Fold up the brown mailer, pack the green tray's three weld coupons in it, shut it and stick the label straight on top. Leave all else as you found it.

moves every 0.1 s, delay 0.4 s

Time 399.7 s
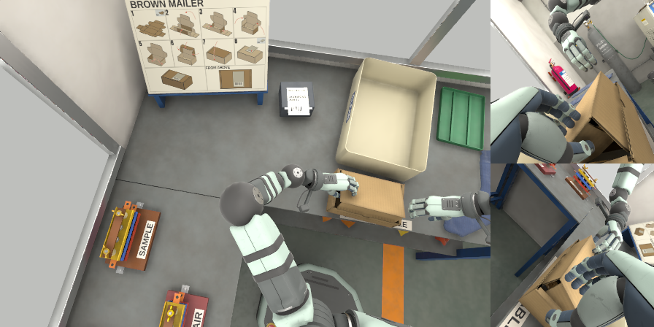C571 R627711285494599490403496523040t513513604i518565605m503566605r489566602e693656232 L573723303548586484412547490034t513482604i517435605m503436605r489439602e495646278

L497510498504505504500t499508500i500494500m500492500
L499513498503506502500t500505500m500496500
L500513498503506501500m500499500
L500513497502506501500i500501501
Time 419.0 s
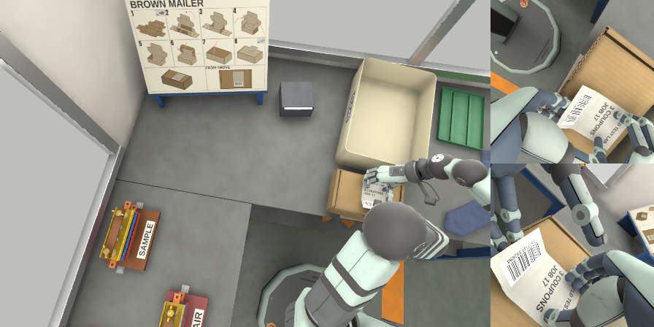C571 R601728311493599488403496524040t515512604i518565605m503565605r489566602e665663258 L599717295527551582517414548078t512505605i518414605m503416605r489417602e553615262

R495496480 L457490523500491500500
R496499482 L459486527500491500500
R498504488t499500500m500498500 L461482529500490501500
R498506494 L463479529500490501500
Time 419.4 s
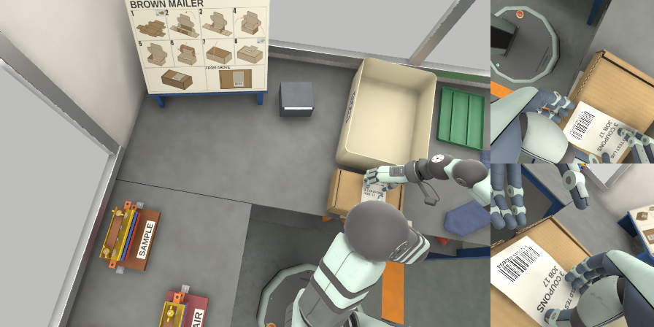C571 R601728310493599488403496524041t513513605i518565605m503567605r489566602e666663257 L586716292531551580519414547076t512505605i518417605m503416605r489417602e540612263

R499504496m501497500 L467478527500491500500
R499499489e505504498 L480486517500494500500
R497496481
R497499483
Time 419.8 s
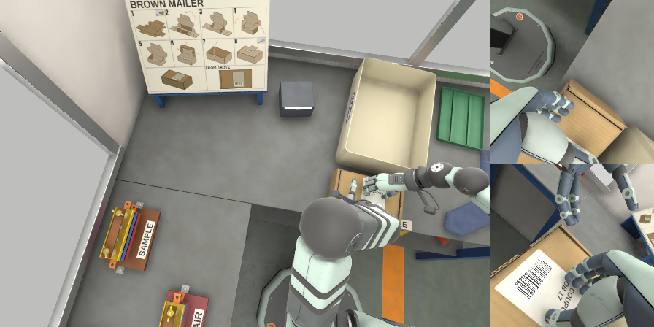C571 R600728305493599488403496524041t513513604i518565605m503568605r489566602e669663255 L568710304520551584513414550076t512505605i518417605m503416605r489417602e523610261

R499504489
R499505494500500500500 L500499498501500500500
R499503496
R498498489t501500500m499501500
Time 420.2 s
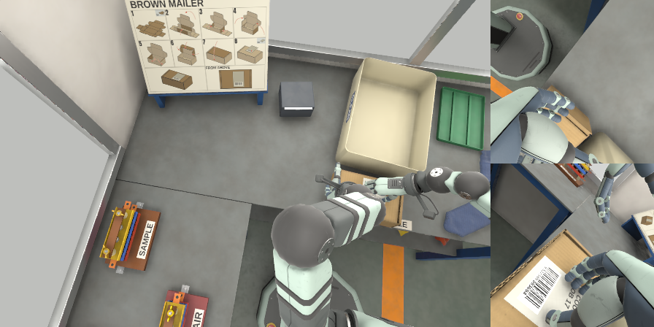C571 R598727300493599487403497524040t512513604i518565605m504565605r489566602e672664254 L561705311514551585509414551076t512505605i518417605m503416605r489417602e519610259

R496494482
R497498484
R498505490
R499506495
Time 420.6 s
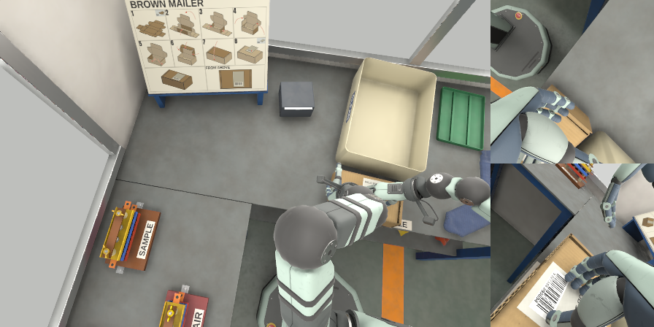C571 R598728297493599488403496525040t511513604i518565605m504565605r489566602e674665253 L561705310514551585509414550076t512505605i518417605m503416605r489417602e519610259

R500501498t500499500i500502500m500502500r500501500
R503489498m501502500
R507476498t500498500m501503500r500502500
R512471499t500495500i500504500m500504500r500504500e508487493
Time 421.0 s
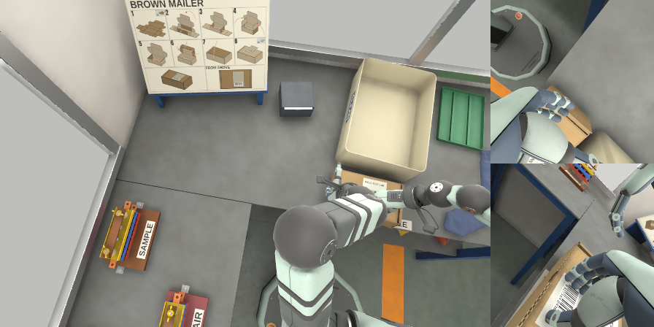C571 R597728292493599488403496525040t513513604i518565605m503565605r489566602e675665252 L561705310514551585509414550076t512505605i518417605m503416605r489417602e519610259

R517474499t500498500i500501500m500501500r500502500e510488491
R522478498t500496500i500504500m500503500r500504500e511490489
R525481498t500499500i500501500m500501500r500501500
R529485496t500496500i500505500m500504500r500504500
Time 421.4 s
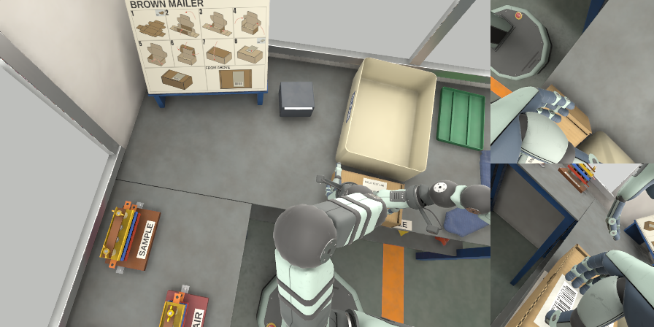C571 R600721292493599487403497525045t512511604i518568605m504569605r489569602e678661250 L561705310514551585509414550076t512505605i518417605m503416605r489417602e519610259

R532488494t500499500i500501500m500501500r500501500
R533489494t500496500i500504500m500504500r500504500
R533489494t500498500i500501500m500502500r500501500
R533490494t500495500i500504500m500505500r500505500
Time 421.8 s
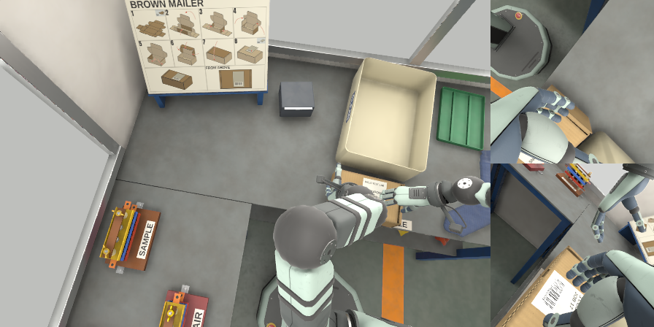C571 R610712291493599487403496525051t512508604i518571606m503571605r489572602e684657244 L561705310514551585509414550076t512505605i518417605m503416605r489417602e519610259

R531491494t500493500i500507500m500507500r500507500
R519494496t500490500i500510500m500509500r500510500
Rt500491500m500508500r500508500
Ri500504500
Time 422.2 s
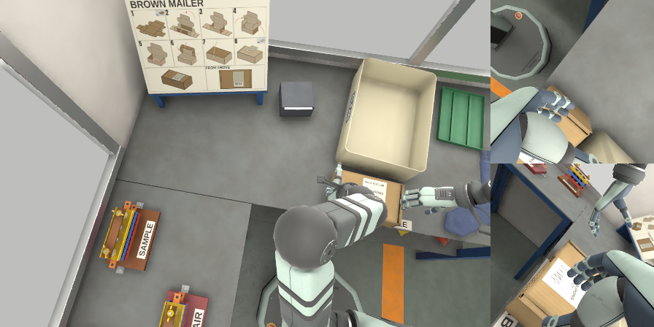C571 R623708289493599488403496524057t512505604i518574606m503574605r489574602e690654235 L561705310514551585509414550076t512505605i518417605m503416605r489417602e519610259

R498499500
L498499500500499499500
L489498501497493496500e485505503
Re500503502 L479498503495488492500
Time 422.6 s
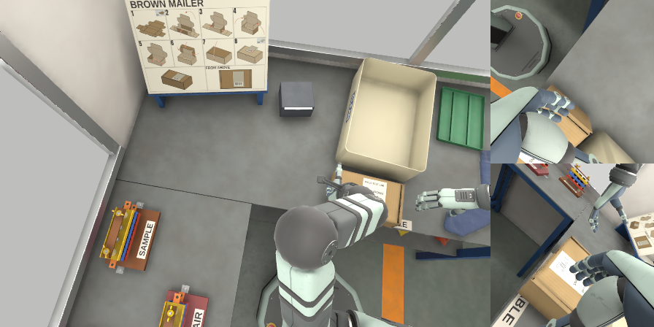C571 R630707288493599487403496525078t512494604i518584606m503584605r489585602e692653233 L561705310514551585509414550076t512505605i518417605m503416605r489417602e519610259

L473498504494485490500
L472498504494484490500
L473497503494484490500
L474497503494485490500
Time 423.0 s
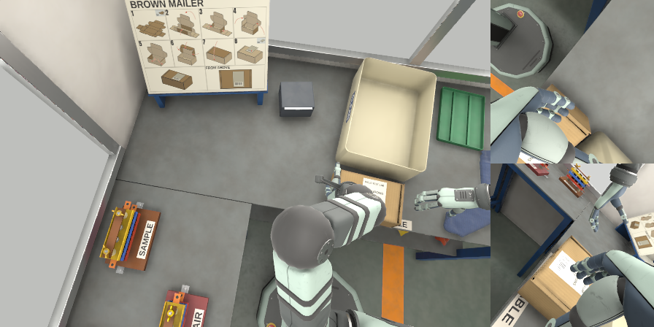C571 R630707288493599487403496524080t512493604i518585606m503585605r489586602e692653233 L558704311510553584502415553076t512505605i518417605m503416605r489417602e512611259

L474496504494485490500
L473497504494485491500
L473497504494484491500
L475497504494485491500
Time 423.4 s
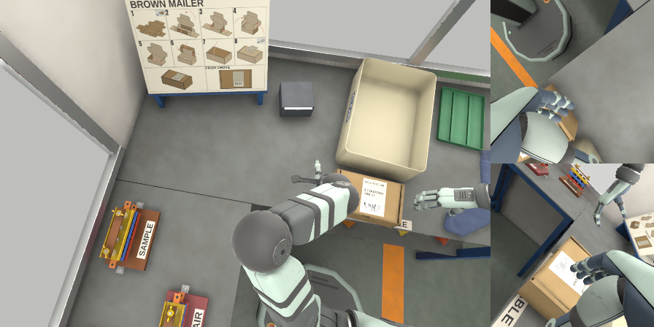C571 R630707288493599487403497525080t512493604i518585606m503585605r489586602e692653233 L546704313499560580476422558076t512505605i518417605m503416605r489417602e498615256

L485498502496491494500
L495499500
hold
hold
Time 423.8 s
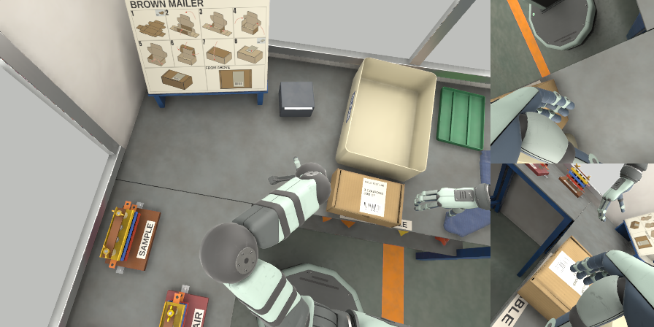C571 R630707288493599487403497525080t512493604i518585606m503585605r489586602e692653233 L535703315491567573452432556076t512505605i518417605m503416605r489417602e487621252

hold
hold
hold
L501499498
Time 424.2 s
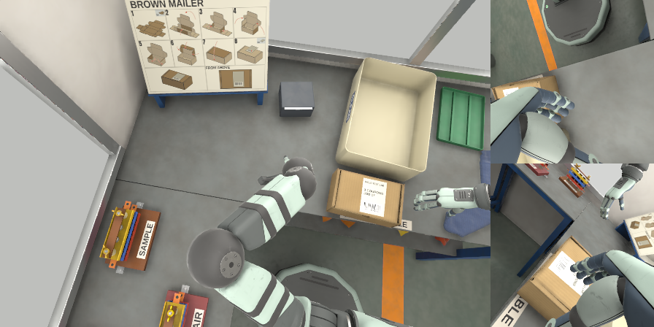C571 R630707288493599487403497525080t512493604i518585606m503585605r489586602e692653233 L532703315489570571447436555076t512505605i518417605m503416605r489417602e486621252

hold
hold
hold
hold
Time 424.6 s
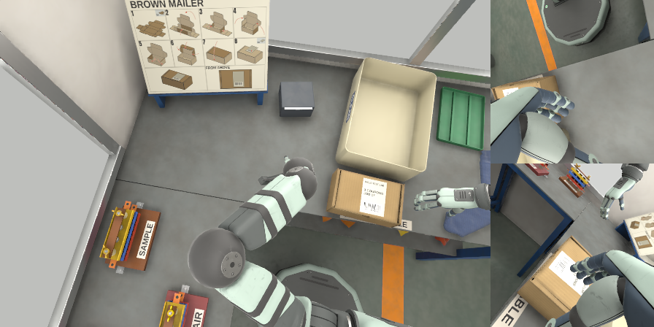C571 R630706288493599487403497525080t512493604i518585606m503585605r489586602e692653233 L532703315489570571447435555076t512505605i518417605m503416605r489417602e486621252

hold
hold
hold
hold
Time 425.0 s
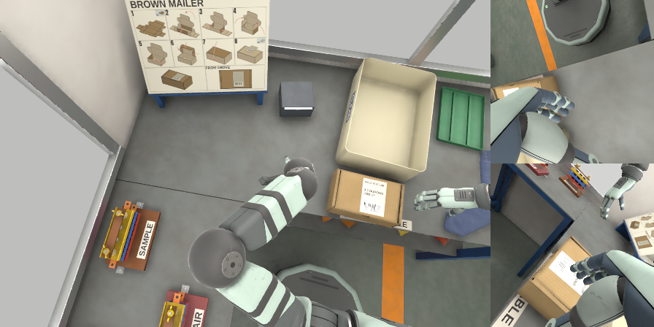C571 R630707288493599487403497525080t512493604i518585606m503585605r489586602e692653233 L532703315489570571447435555076t512505605i518417605m503416605r489417602e486621252

hold
hold
hold
hold
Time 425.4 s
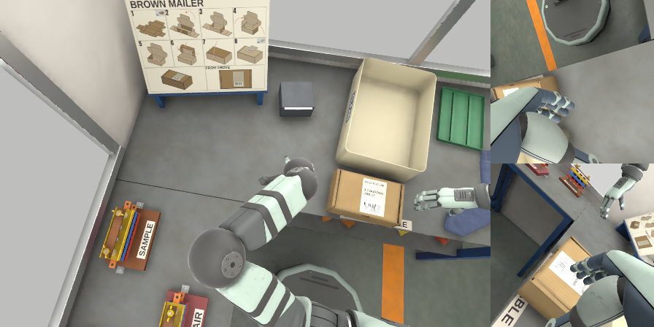C571 R630707288493599487403497525080t512493604i518585606m503585605r489586602e692653233 L532703315489570571447435555076t512505605i518417605m503416605r489417602e486621252

hold
hold
hold
hold
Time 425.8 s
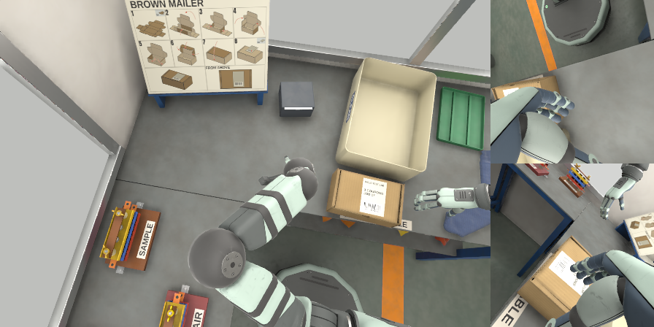C571 R630707288493599487403497525080t512493604i518585606m503585605r489586602e692653233 L532703315489570571447435555076t512505605i518417605m503416605r489417602e486621252

done
